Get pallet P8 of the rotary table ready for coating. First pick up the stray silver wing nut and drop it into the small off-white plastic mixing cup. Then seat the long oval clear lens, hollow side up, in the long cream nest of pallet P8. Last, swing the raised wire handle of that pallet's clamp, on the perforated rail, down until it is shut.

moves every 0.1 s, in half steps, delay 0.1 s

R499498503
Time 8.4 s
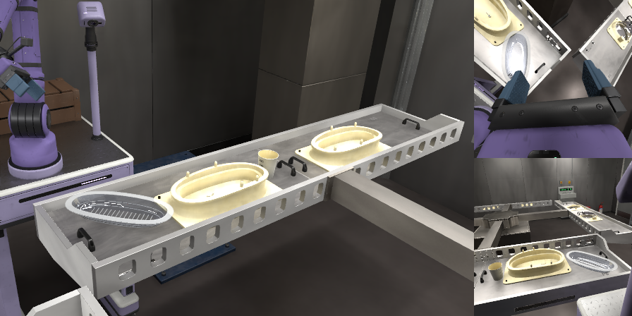C527 R366618567577557470497457410094e320561682

R510504503500498500500
R527512504501496502500
R550524507503494503500
R570534509506490504500
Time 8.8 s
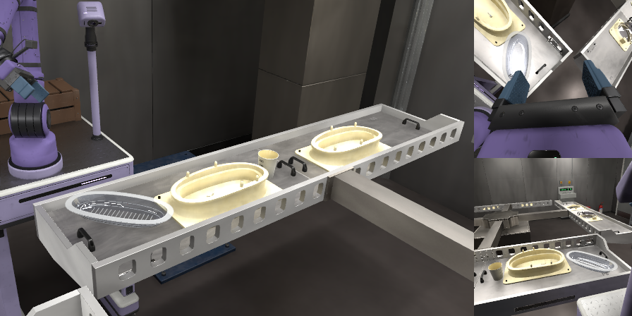C527 R373621568577558473500458409094e320560680

R583540511507488506500
R590542510507488506500
R590544517507488506500
R590546523507486506500
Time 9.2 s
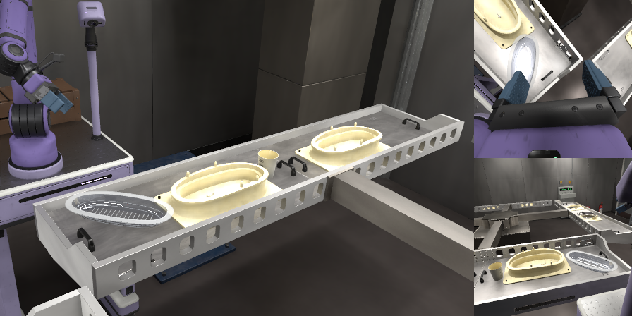C527 R392631570576563484511463408094e322557668

R586546529507486506500
R584546534507486506500
R581544544507486506500
R580544551507486506500
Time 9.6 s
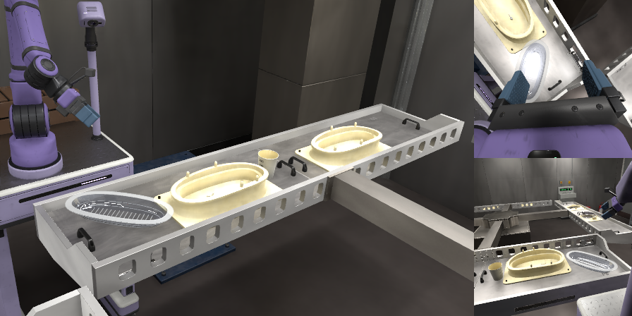C527 R412642577574567495522469408094e326555655

R575544555507488506500
R574546557507488506500
R571546556507486506500
R571546556507486506500
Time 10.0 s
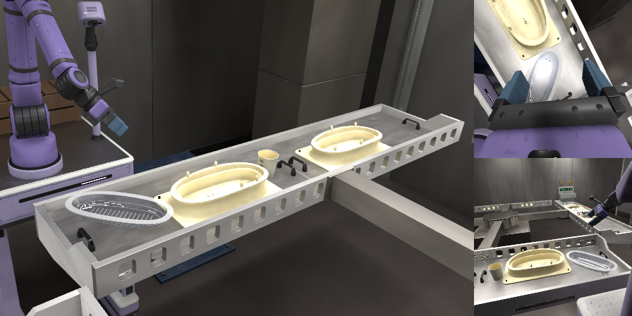C527 R429652589570571506533475409094e332555644

R572546558507486506500
R571546556507486506500
R571550556507486506500
R569550557507486506497
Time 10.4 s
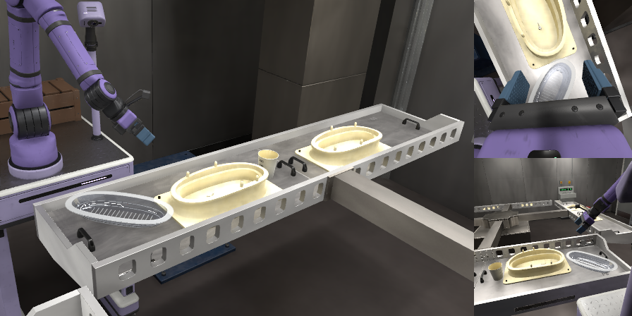C527 R445663601565574517544482412094e344557629

R573548555507484506500
R573546551507484506492
R574548547509486507500
R576548546509486507492
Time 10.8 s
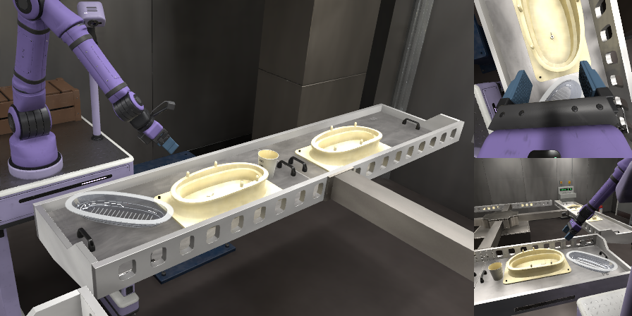C527 R462675612559576529554490417083e360564616

R577546545507486506500
R579546543507486506492
R579548538507488506500
R577550539506490504496
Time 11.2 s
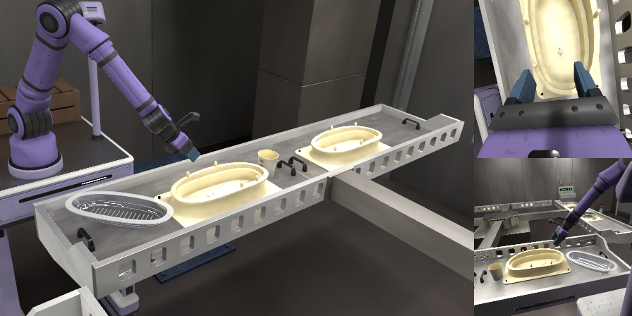C527 R480686621551577539563497422067e380574609

R571554535503492503500
R561558530503496501500
R547550522
R528534513
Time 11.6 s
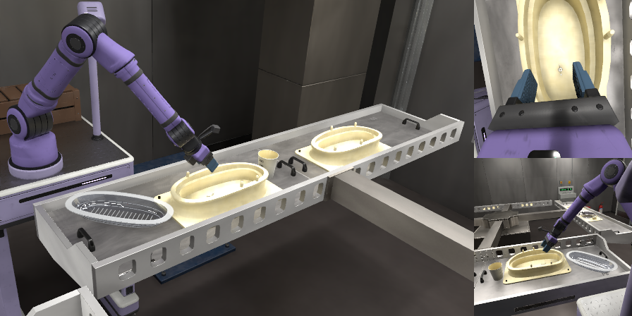C527 R494699628548577543566501425063e396586606

R513516506499500498500
R503504503
hold
hold
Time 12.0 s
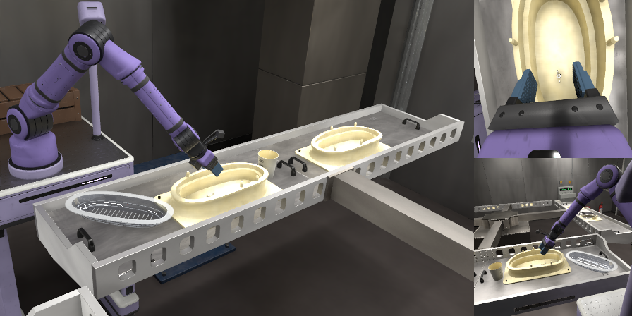C527 R496701628548577543566500425063e398588605

hold
R498498501
hold
R496496501
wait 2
R499500503500498500483
R501514502500496500500
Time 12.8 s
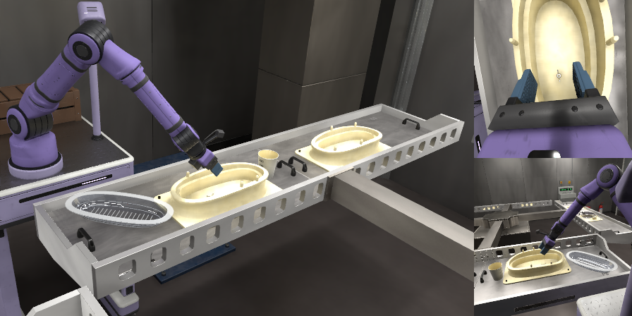C527 R496701628548576543566500425063e398588605

R501532502500492500470
R501554502500490500500
R503570503500490500500
R501572502
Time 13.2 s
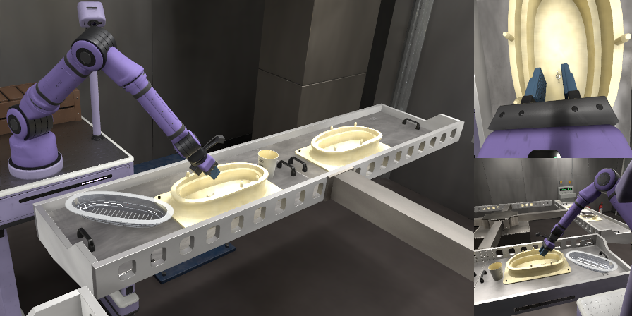C527 R496710629545577546571500429029e404596600

R498566501500498500500
R498552501
R499538503
R498528501
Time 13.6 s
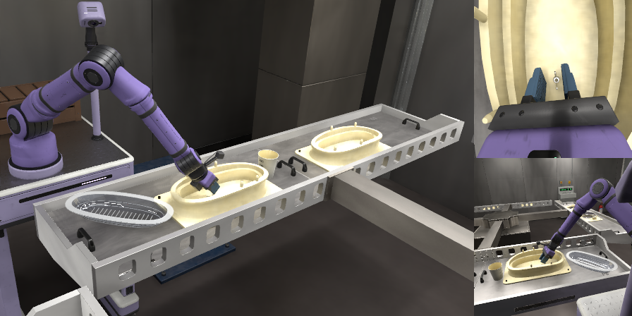C527 R497724629544577547572500431029e409606594

R498522501
R498512501
hold
hold
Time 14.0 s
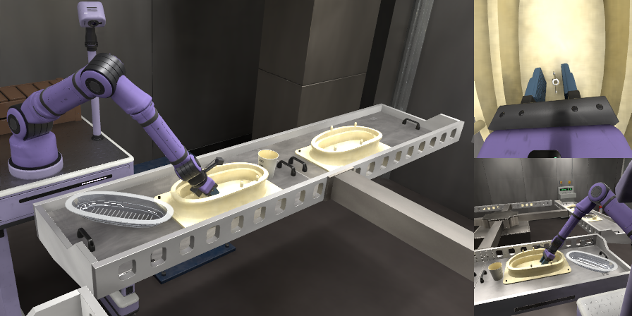C527 R497728629545577546572500431029e410609592

R498498501500500500470
hold
hold
hold
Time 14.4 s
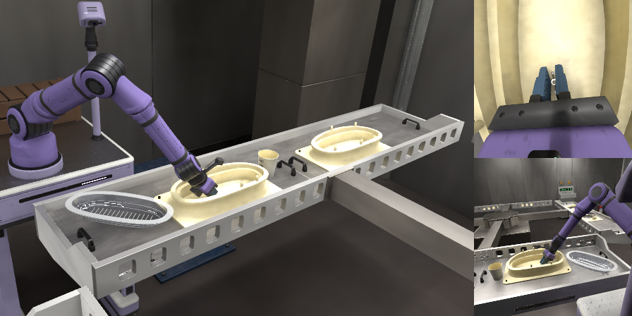C527 R497728629544577546572500431011e410609592

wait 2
R498476501
R498450501e483464517
R498424501
R499406503
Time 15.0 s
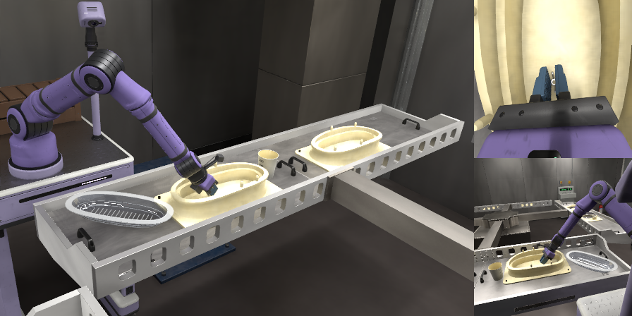C527 R497721629545577546572500431011e406601596

R504396509
R514398520
R537426541
R559456563
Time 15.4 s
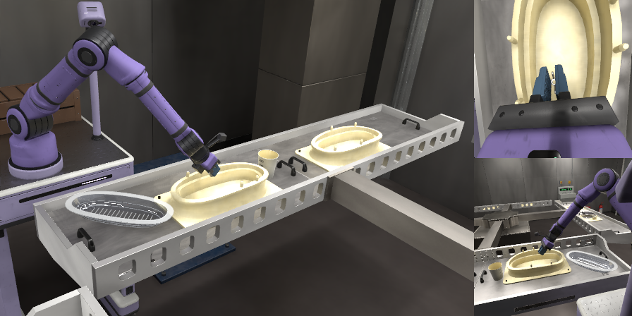C527 R499700632545577546572500431011e402589609

R569476574
R571484578499502498500
R571490580499506498500
R571494580498508501500
